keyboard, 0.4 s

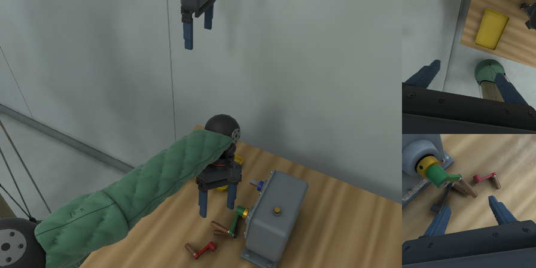R 52 751 480, -3 89 -46, -85 -26 -45, 76. L 0 436 814, 0 100 0, -42 0 -91, 110. Camera 821, 1 71 71, 100 -1 0

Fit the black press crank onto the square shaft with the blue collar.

R> d6 f3 w13 i5 e26 l10 z28
